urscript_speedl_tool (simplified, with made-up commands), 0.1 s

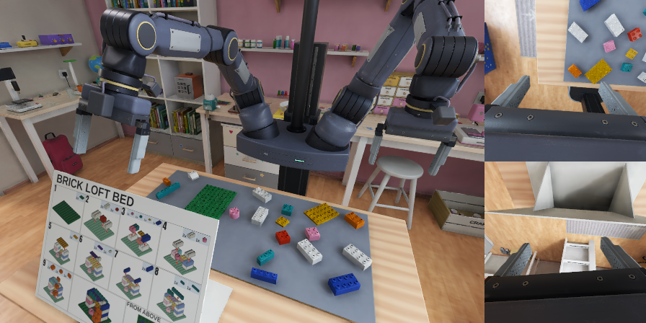R -255 218 386, -28 90 -34, 93 17 -31, 110. L 362 283 462, 0 100 0, -92 0 39, 110. Base. Camera 557, 0 51 86, 100 0 0

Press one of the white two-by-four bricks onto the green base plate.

right: speedl(in_tool([0.034, 0.004, -0.012, -0.13, 0.00, -0.23]), a=5)
right: rq_move(0)
left: speedl(in_tool([0.013, 0.008, 0.043, 0.00, -0.01, 0.13]), a=5)
left: rq_move(0)
set_base([0.000, 0.000, 0.00])
